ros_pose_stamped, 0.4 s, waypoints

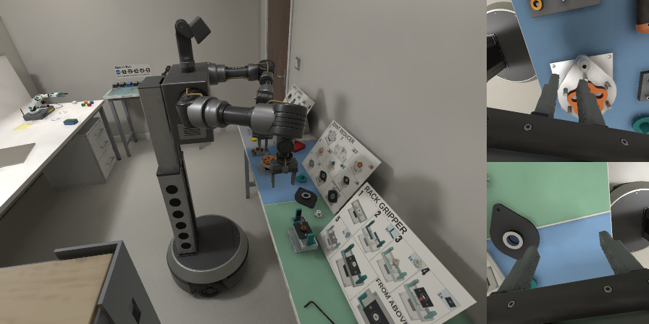R 421 -295 116, 0 0 -100, -100 -3 0, 81. L 394 52 106, 0 0 -100, 93 -37 0, 25. Base. Camera 167 -1154 818, 8 83 -55, 99 -12 -4
right_pose: {position: {x: 0.4208, y: -0.2946, z: 0.1164}, orientation: {x: -0.716, y: 0.698, z: 0.000, w: 0.001}}
right_gripper: {position: 0.0813}
left_pose: {position: {x: 0.3945, y: 0.0518, z: 0.1056}, orientation: {x: -0.827, y: -0.562, z: -0.002, w: 0.000}}
left_gripper: {position: 0.0248}
base: {forward: 0.0000, left: 0.0000, turn_left: 0.000}

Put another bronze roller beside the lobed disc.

right_pose: {position: {x: 0.4208, y: -0.2949, z: 0.1167}, orientation: {x: -0.716, y: 0.698, z: 0.000, w: 0.001}}
left_pose: {position: {x: 0.3641, y: 0.1501, z: 0.0914}, orientation: {x: -0.827, y: -0.562, z: -0.001, w: 0.003}}
